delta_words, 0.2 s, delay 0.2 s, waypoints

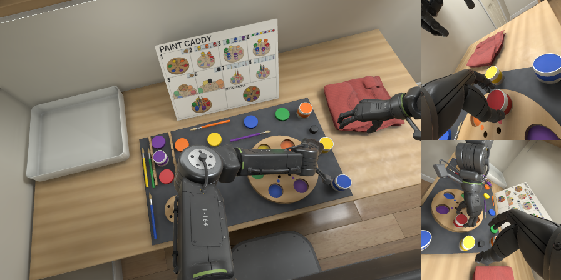R 357 687 320, 0 100 0, -95 0 30, 62, tips 13 3 105, 20 78 106, 5 78 105, -9 34 55, -18 32 50. L 255 820 276, 2 100 -3, -61 -1 -79, 47, tips 13 -8 105, 20 -68 105, 6 -68 105, -9 -35 47, -18 -35 43. Base. Camera 894, -8 91 40, 100 9 0

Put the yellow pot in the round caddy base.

R left 23 down 64 away 9 cw 6 open 4t500496499i500502500m500501500r500500501l500500501 L left 32 up 75 near 5 tipaway 0 open 14t500507500i500492500m500493500r500501507l501502506 B500501500
